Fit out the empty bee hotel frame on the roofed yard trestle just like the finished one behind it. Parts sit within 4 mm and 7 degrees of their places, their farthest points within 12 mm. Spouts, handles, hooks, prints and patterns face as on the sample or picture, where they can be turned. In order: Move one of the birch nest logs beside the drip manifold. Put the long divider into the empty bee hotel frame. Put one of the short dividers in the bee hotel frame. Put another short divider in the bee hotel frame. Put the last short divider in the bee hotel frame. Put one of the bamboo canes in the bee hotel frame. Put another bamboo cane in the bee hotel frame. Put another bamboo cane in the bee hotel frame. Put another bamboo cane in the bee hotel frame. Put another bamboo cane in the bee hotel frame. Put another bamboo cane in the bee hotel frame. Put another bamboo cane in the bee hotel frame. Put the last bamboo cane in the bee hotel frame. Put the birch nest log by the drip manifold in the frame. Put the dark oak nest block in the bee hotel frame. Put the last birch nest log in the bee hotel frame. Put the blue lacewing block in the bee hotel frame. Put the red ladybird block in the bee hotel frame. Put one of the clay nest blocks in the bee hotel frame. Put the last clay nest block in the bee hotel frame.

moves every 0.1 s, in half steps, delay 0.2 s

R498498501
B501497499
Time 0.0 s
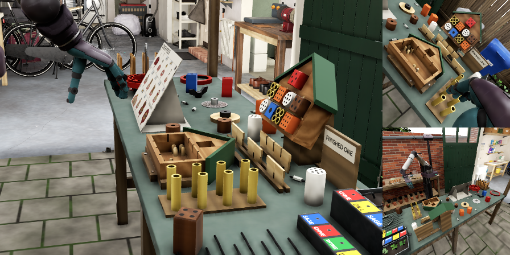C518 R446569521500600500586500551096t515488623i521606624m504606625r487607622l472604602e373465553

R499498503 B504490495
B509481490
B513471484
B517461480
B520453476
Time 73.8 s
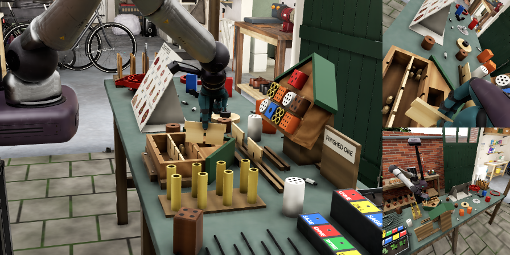C518 R510602571495600499505501600000t515539624i524554625m508555625r490543556l480538555e463499493

R458526502
R478518499
hold
hold
hold
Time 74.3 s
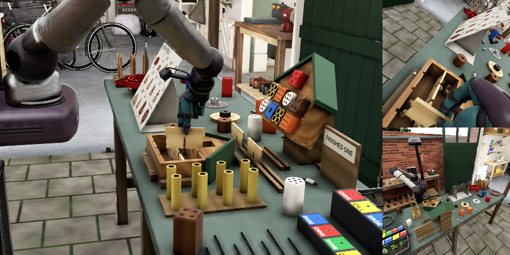C518 R498606573493600496478502597000t515539624i524554625m508555625r490543556l480538555e467503493

R493502498
R488504496
R483506493500502500500
R485506495
R489506498
R493506498
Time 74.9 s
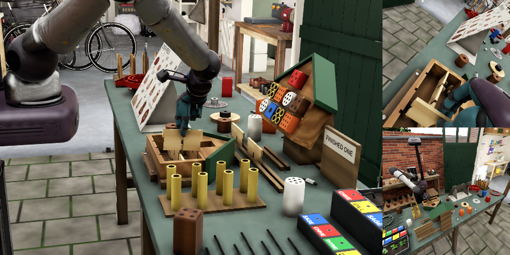C518 R496608572493600496478502598000t515539624i524554625m508555625r490543556l480538555e466503492

R497506499
R500506500
hold
R503502501
hold
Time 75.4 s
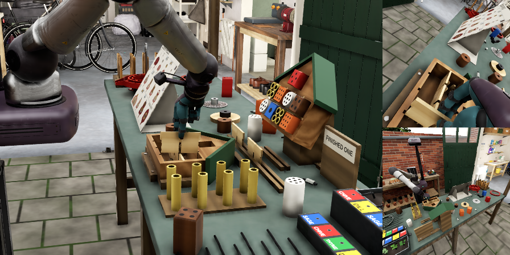C518 R495609572493600496479502598000t515539624i524554625m508555625r490543556l480538555e467503492

R500500500501500497500
R497500499501500496500
R496502499502500493500
R496504499502500493500
R493506498502498493500
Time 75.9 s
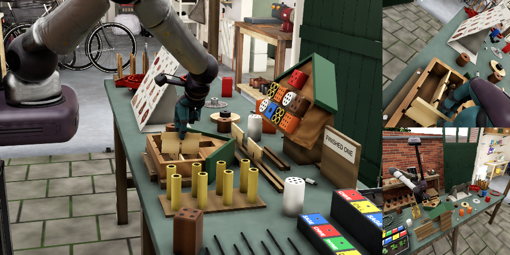C518 R495610572494600496479502598000t515539624i524554625m508555625r490543556l480538555e467504492

R493508498502498493500
R490508497502498493500
R493506498502500493500
hold
hold
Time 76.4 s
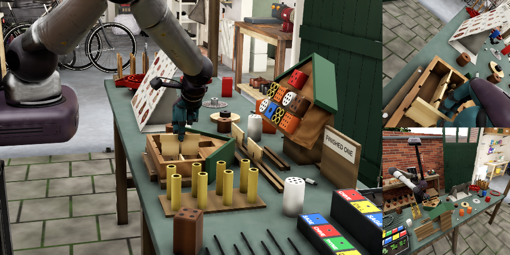C518 R494611572499600498478502597000t515539624i524554625m508555625r490543556l480538555e466504490

hold
R498508501
R497514499
R497520499
R497524499
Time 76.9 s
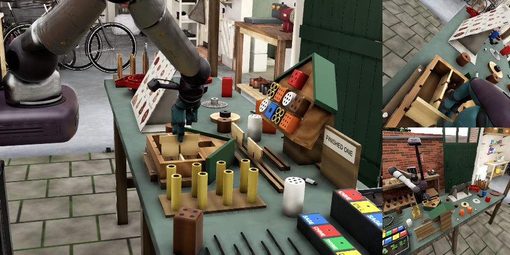C518 R494611572501600498478502598000t515539624i524554625m508555625r490543556l480538555e465503490

R497526499
R497526499
R497522499
R498516501
R498512501
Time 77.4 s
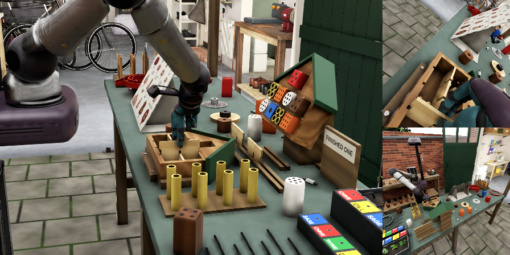C518 R494616572501600498478502598000t515539624i524554625m508555625r490543556l480538555e468506490

R497508503
R498504505
R496504506
R496504506
hold
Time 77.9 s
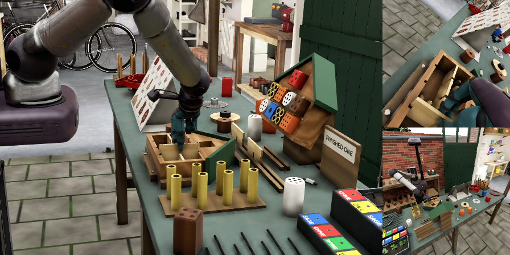C518 R494618572501600498478502598000t515539624i524554625m508554625r490543556l480538555e469508491

R497504499507500502500
R498506494512500504500
R499506492517500505500
R501508491514500504500
R500510494511500502500
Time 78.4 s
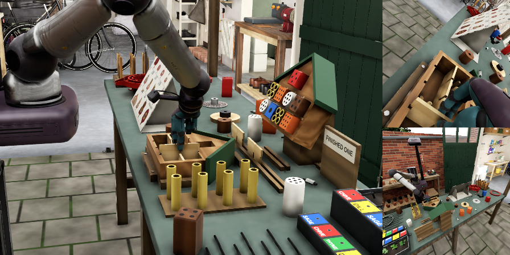C518 R494618572500600501478499598000t515539624i523554625m508554625r490543556l480538555e468510488

R499514496509500501500
hold
R499508498503500501500
hold
hold
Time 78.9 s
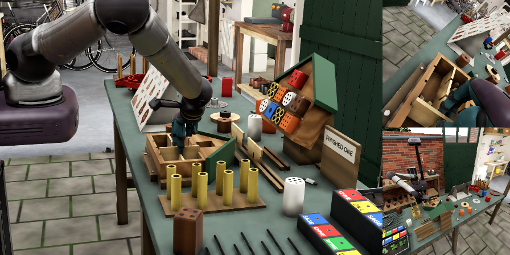C518 R494620571498600509478491597000t515539624i523554625m508554625r490543556l480538555e468517482

Rl499500500
Rt502520492i498490496m498490495
R497504499t501507498i499497499m499497499l501500500
R497502499t500499500i500501500m500501500l501500500
R497496499t500497500i500503500m500503500
R498490501t500494500i500504499m501504499
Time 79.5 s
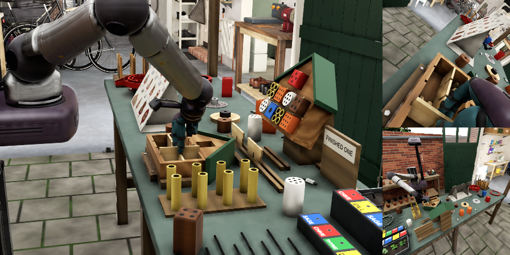C518 R494620571498600510478490597001t515539624i524555626m508555625r490543556l479538554e468517482

R496482501496500499500t500493500i500506499m500505499r500499502l500501503
R496476501490498497500t500496500i500504500m499504500r500498506
R495474504486498496500r500499505l500500502
R497476503486498496500l500500502
R496482501489500498500r500500502
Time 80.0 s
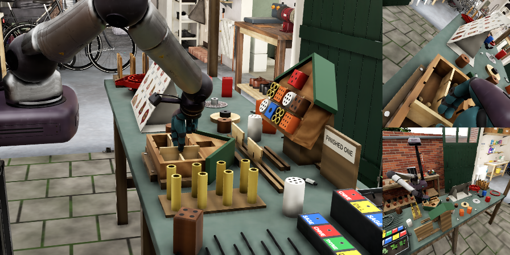C518 R494617571499600506478494597014t515532624i524562625m507561625r490541560l479538557e467514483

Rm499500500
Rr500500502l500501501
Rr499500502
Rl500501501
Rr500500502
hold
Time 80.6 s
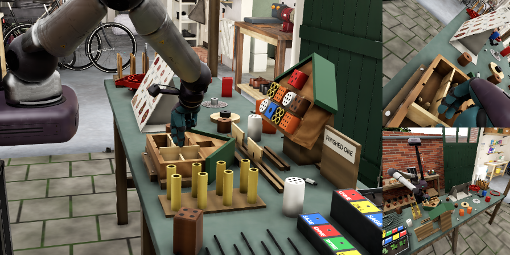C518 R494614571500600500477500597015t515532624i524562625m506562625r490541564l479539559e466507488

R498498501t500504500i500495500m500496500r500499501
R498496501
R498498501t500504500i500495500m500496500
R498502501t500504500i500495500m500496500
R497508499i500495500m500496500
R499514498t500504500i500495500m500495500
R499518498t500504500i500496500m500495500
